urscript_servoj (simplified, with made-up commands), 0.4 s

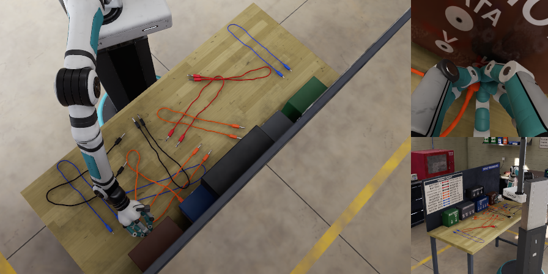R joints 21 82 73 -62 -36 136, 769 -129 55, 74 28 -62, 16 -96 -24, 5, tips 0 -7 143, 8 -2 144, 4 8 143, -5 14 145, -12 -9 145. Torso joints 932. Base. Camera 869 16 1351, -27 15 -95, 37 93 4
servoj([0.3628, 1.4288, 1.2782, -1.0837, -0.6309, 2.3782])
rq_move(247)
set_thumb([0.000, -0.007, 0.143])
set_index([0.008, -0.002, 0.144])
set_middle([0.004, 0.008, 0.143])
set_ring([-0.005, 0.014, 0.145])
set_little([-0.012, -0.009, 0.145])
set_torso([0.932])
set_base([0.000, 0.000, 0.0000])

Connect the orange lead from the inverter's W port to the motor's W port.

servoj([0.3580, 1.4390, 1.2588, -1.0833, -0.6309, 2.3830])
rq_move(255)
set_thumb([0.000, 0.001, 0.138])
set_index([-0.005, 0.002, 0.135])
set_middle([-0.004, -0.004, 0.134])
set_ring([0.003, -0.001, 0.135])
set_little([0.003, -0.001, 0.135])
